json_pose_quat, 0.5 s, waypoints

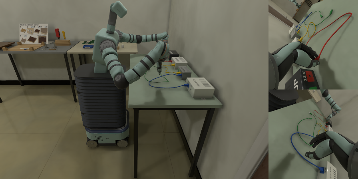R 445 -348 941, 10 -2 -100, 14 99 0, 26, tips 13 20 105, 20 58 105, 5 59 106. L 601 291 857, 2 0 -100, 1 100 0, 7, tips 12 -28 105, 20 -47 105, 5 -48 106. Base. Camera 259 -1290 1343, 2 87 -50, 100 -2 0
{"right": {"position": [0.445, -0.348, 0.941], "rotation": [0.050, 0.072, 0.996, -0.004], "gripper": 0.026, "thumb": [0.013, 0.020, 0.105], "index": [0.020, 0.058, 0.105], "middle": [0.005, 0.059, 0.106]}, "left": {"position": [0.601, 0.291, 0.857], "rotation": [0.011, 0.003, 1.000, -0.001], "gripper": 0.007, "thumb": [0.012, -0.028, 0.105], "index": [0.020, -0.047, 0.105], "middle": [0.005, -0.048, 0.106]}, "base": [0.000, 0.000, 0.000]}

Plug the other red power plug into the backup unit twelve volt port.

{"right": {"position": [0.445, -0.348, 0.940], "gripper": 0.027}, "left": {"position": [0.620, 0.306, 0.841], "rotation": [0.029, 0.039, 0.999, -0.001], "gripper": 0.000, "thumb": [0.012, -0.040, 0.101], "index": [0.019, -0.042, 0.103], "middle": [0.005, -0.042, 0.103]}}
